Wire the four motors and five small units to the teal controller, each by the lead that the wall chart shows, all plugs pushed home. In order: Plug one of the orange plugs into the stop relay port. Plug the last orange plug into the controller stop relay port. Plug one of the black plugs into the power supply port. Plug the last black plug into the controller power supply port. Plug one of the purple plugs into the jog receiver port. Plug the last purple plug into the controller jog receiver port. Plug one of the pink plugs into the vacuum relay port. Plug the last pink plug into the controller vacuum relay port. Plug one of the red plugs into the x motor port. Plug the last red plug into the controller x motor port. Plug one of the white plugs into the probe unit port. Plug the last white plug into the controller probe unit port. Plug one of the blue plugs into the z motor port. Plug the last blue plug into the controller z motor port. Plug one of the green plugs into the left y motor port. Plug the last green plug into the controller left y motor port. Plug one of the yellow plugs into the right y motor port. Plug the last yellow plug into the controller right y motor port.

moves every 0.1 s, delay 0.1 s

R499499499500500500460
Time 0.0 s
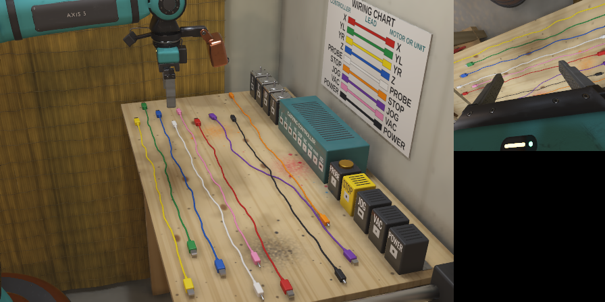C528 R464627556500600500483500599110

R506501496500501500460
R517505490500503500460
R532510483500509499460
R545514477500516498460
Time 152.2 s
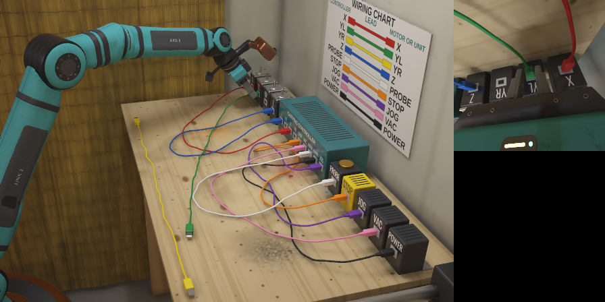C528 R522675675554583515474500596023

R486478492500502501500
R479471480499507502500
R475469465499512503500
R475476447499517504500
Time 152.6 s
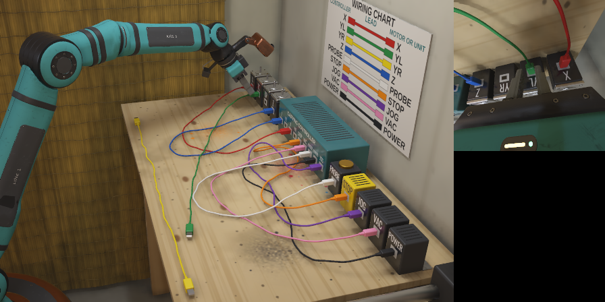C528 R517669671554583512478500597023

R477482433499520505500
R479490424500522506500
R481495421500523506500
R482497419500523506500
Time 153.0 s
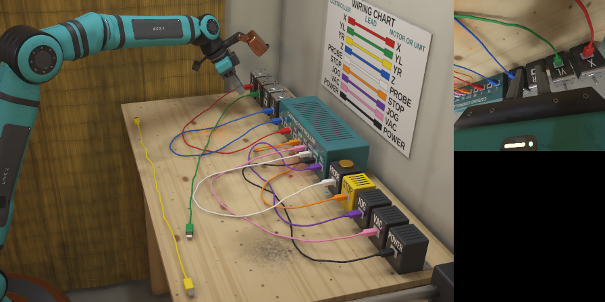C528 R511663653551586502497500600023

R482498418500523506500
R482498417500523506500
R482498417501523506500
R482498417501523506500
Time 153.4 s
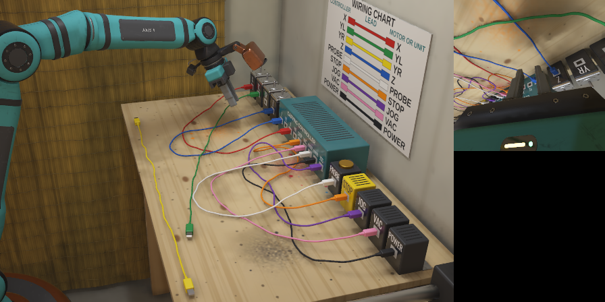C528 R505663626544589490523499597023

R482498418501523506500
R482498418502523506500
R482497418502523506500
R482497418503523505500
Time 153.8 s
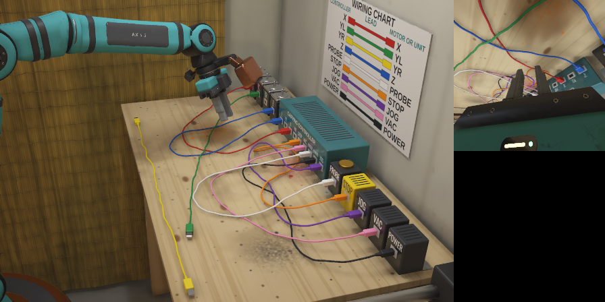C528 R499662596533592481551499586023

R482498418503523505500
R482498418503523504500
R482498418503523504500
R482498418503523504500
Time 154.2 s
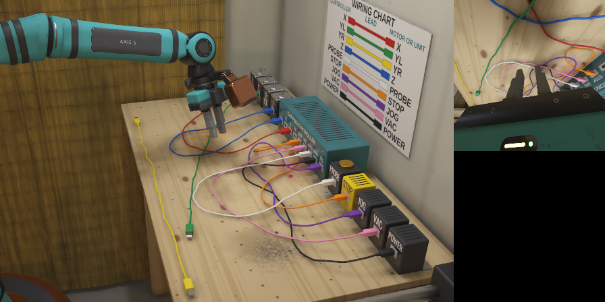C528 R493662572524595478570499572023

R482498418504523504500
R482498418504523504500
R482498418504523503500
R482498419504523503500
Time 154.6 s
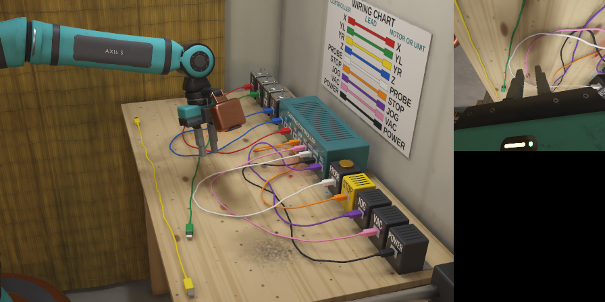C528 R488662545514597478586499551023

R483498420504522502500
R484501425504521502500
R485505431504519501500
R488513443504517501500
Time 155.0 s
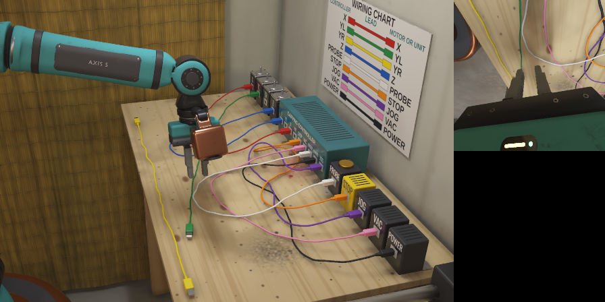C528 R481662515505598482597500524023

R491519455503514501500
R495524470502510501500
R497525483500506500500
R499517492
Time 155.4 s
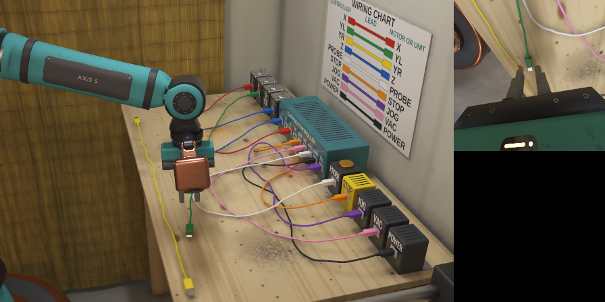C528 R479667501501599485600500509023

R499509498
R499501500500500500500
hold
hold
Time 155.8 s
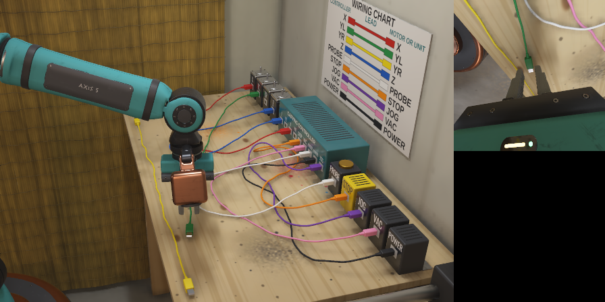C528 R478672499501599485600500507023

R499511498500502500500
R499522496500503500500
R499529495500503500500
R499526496500502500500
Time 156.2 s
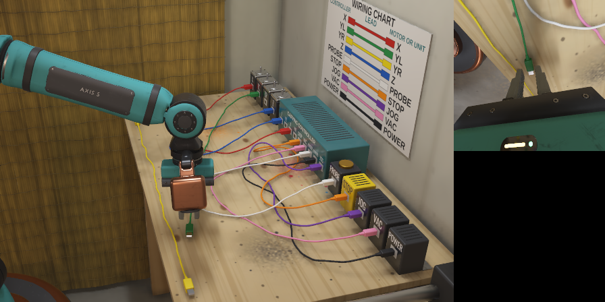C528 R478676499501599485600500505023

R499517498
R498511499
hold
R499501499500500500477
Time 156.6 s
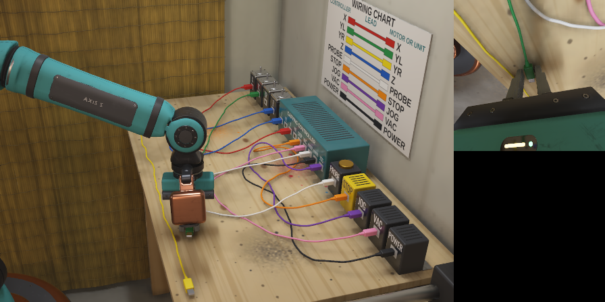C528 R478683498500599485600500504023

hold
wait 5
R499499501
R499499502
hold
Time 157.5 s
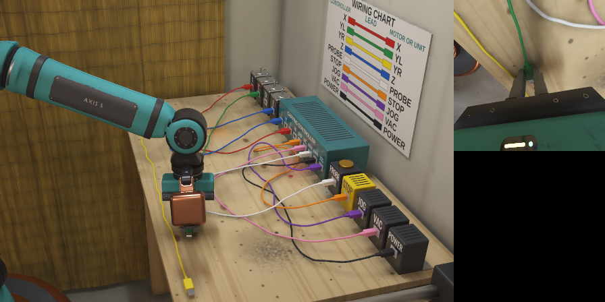C528 R478683498500599485600500504016

hold
hold
R499486503500498500500
R500474507500495500500
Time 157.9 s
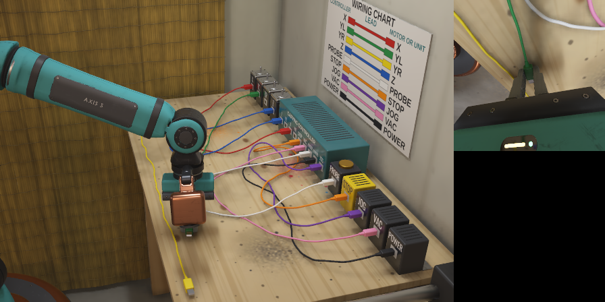C528 R478683498500599485600500504016

R504462519500488499500
R510460532500481500500
R519467550500475500500
R526477562500471500500
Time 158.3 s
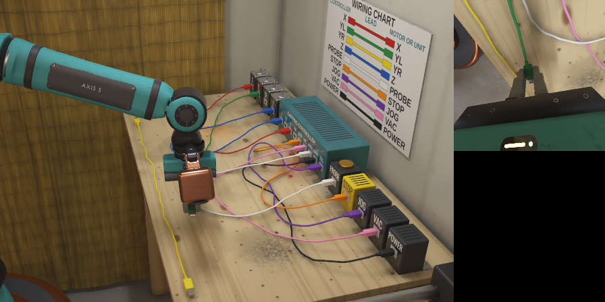C528 R481670507503599485597500523016

R531488572500468500500
R533493576501467500500
R534496577501467500500
R534497577501467500500
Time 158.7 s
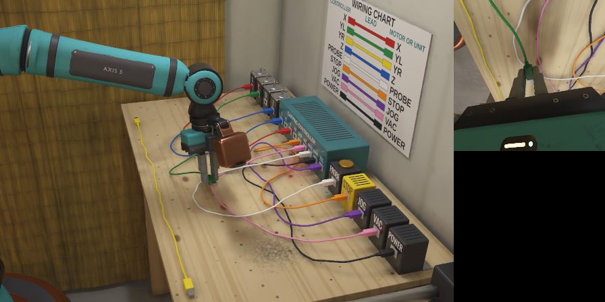C528 R491667528507599486585501553016

R534497577501467499500
R534497577501467499500
R534497577502467499500
R535498577502467500500
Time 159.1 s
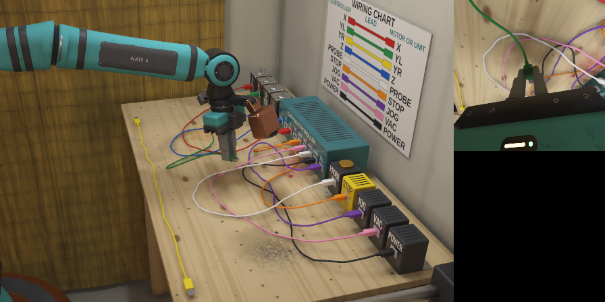C528 R502666554512599490559501581016

R535498577501467500500
R535498577501467500500
R534498576501467500500
R534498575501467500500
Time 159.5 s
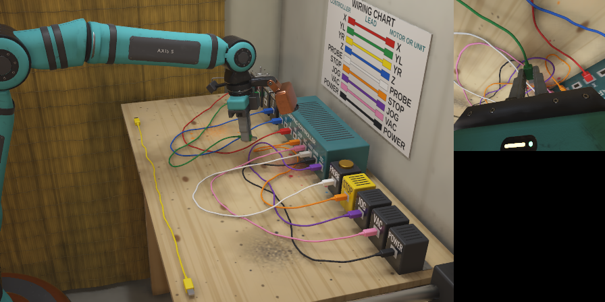C528 R514666580514599495523501597016

R533501570501469500500
R532505564501472500500
R530512552501476500500
R528517539501480499500
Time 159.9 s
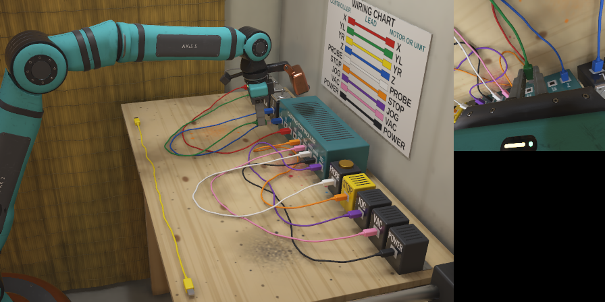C528 R527667606514599501484501599016

R523522524501487499500
R517521513
R510515504
R504507501501500500500
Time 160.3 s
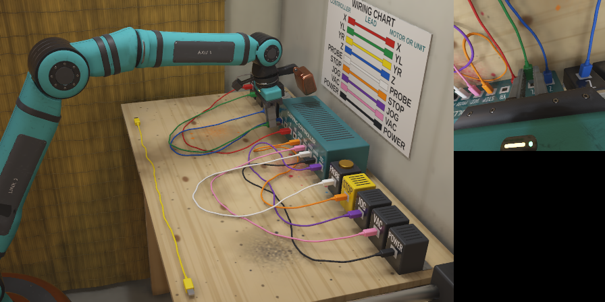C528 R533674613514599503473501596016

R501501499
hold
hold
hold
hold
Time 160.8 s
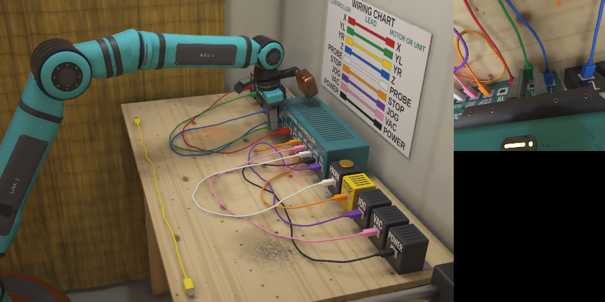C528 R534675613514599504473500596016

R499498498
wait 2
R503498499
R506498500
R509498500
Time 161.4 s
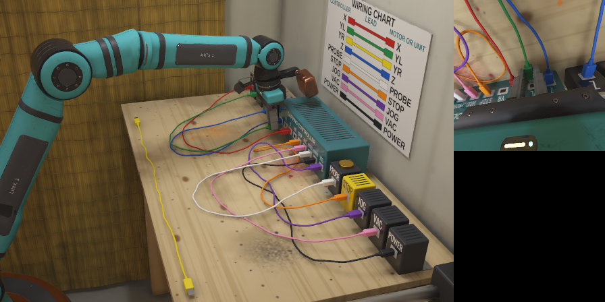C528 R534675613514599504473500596016

R509499501
R510498502
R510499503
R512499503
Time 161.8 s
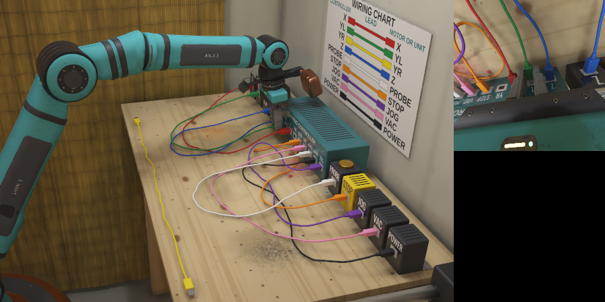C528 R537675613513599503474500597016

R514499504
hold
hold
R511500503
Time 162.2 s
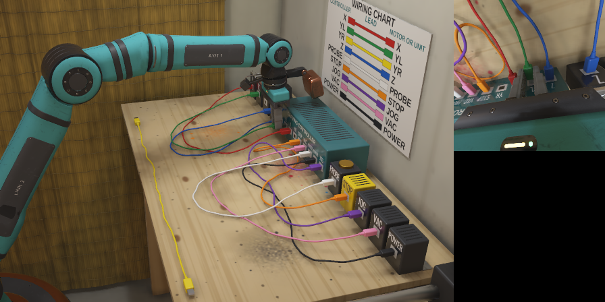C528 R537674613509600502475501597016

R508500503
hold
R508500502
hold
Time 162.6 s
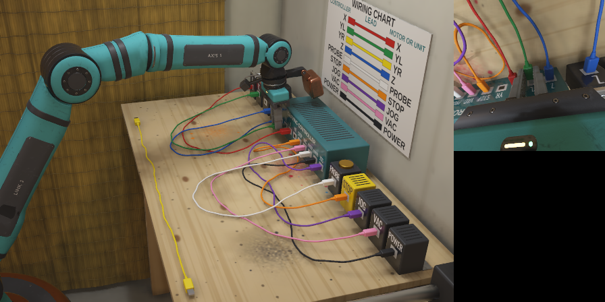C528 R537674613511599502474500597016

R509500502
hold
R508500502
R504500501501499496500
R499500500501499497500
R494500498
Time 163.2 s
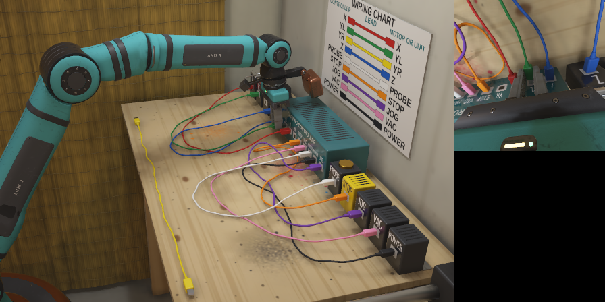C528 R537674613511599503474500597016

R490500497
hold
R492496497
hold
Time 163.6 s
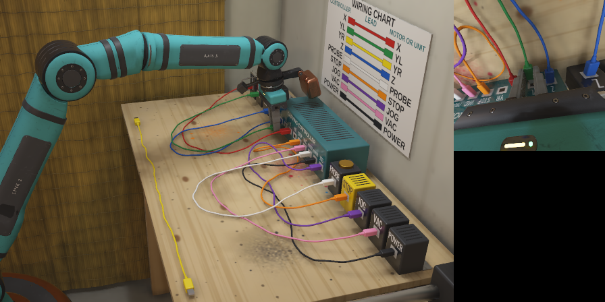C528 R535675613513599503474500596016

hold
hold
R502498500
R505498501
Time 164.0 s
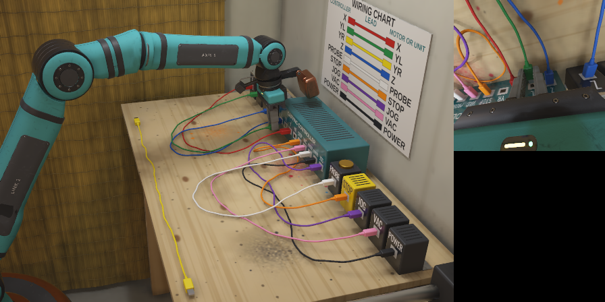C528 R534675613513599503474500596016

R508499502
R508499502
R507499501
R504498500
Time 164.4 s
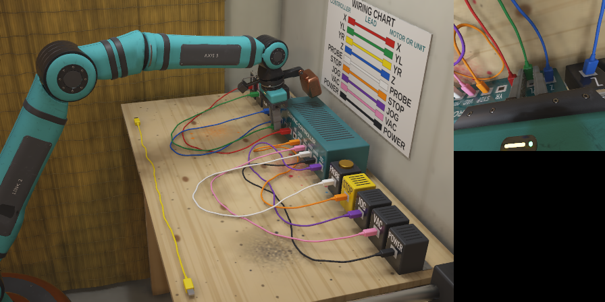C528 R536675614513599503474500596016

hold
R501498499
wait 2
R504498500
R507498501
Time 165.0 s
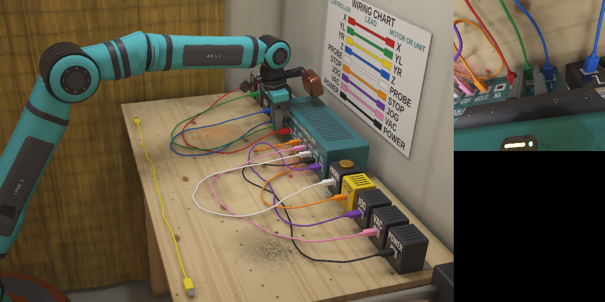C528 R537675614513599503473500596016

R509498502
R508498501
R507498501
hold
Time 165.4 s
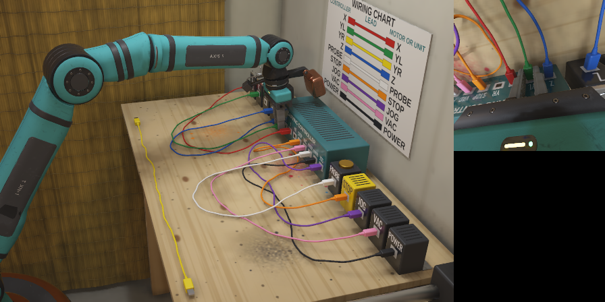C528 R540675614512599503473500596016

R500498499
R498498499
R497498498
hold
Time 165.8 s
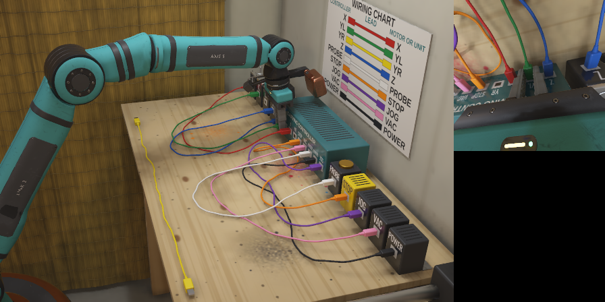C528 R540675614513599503473500596016

hold
R498498498
hold
R498498498500500501510
R498498498500500501507
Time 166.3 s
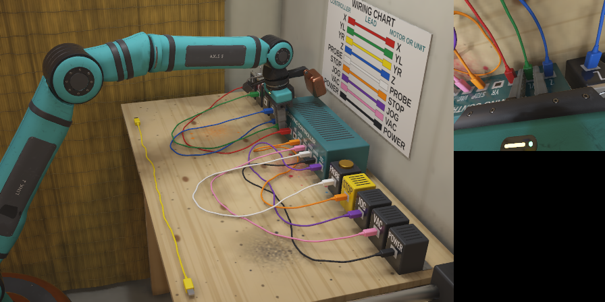C528 R540675614514599504473500596016

hold
hold
R499497500
R496486499500499500500
R492474499500496500500
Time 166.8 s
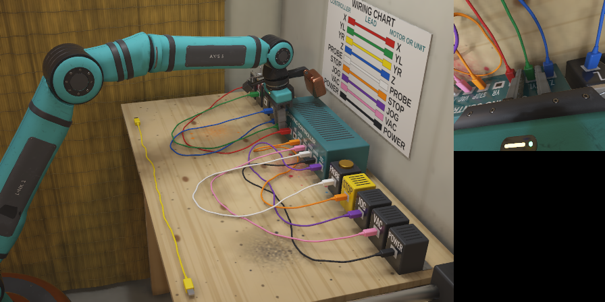C528 R539675614513599504473500596023

R478465501500489499500
R463464504500482499500
R444471508500476500500
R431480511500472500500
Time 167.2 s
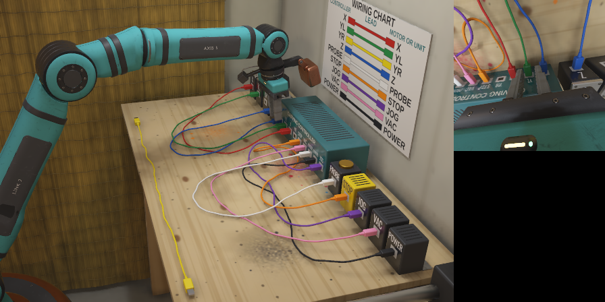C528 R534666615513599505464500593023

R422490513500469500500
R418496515501468500500
R417498514501468500500
R417499514501468501500
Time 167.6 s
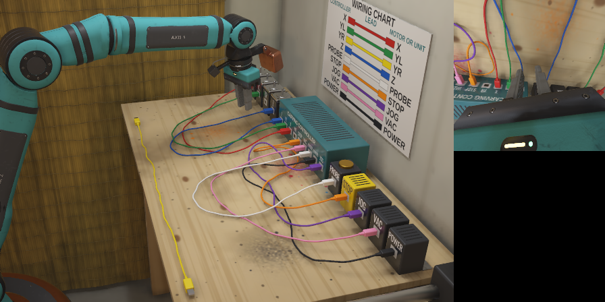C528 R506661620511599509431501572023

R417499515500468501500
R417499515500468501500
R417499515500469500500
R417498515501469501500
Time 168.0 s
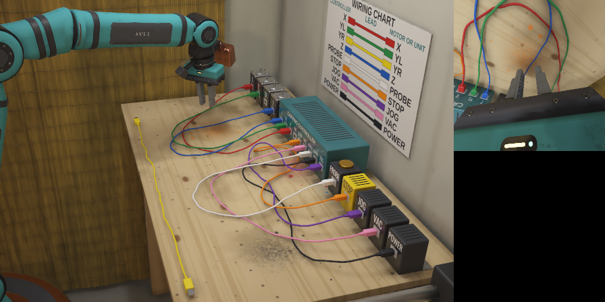C528 R482661625507599512411501546023

R417498515501469501500
R418499515501468501500
R423502514501470501500
R430506514501472501500
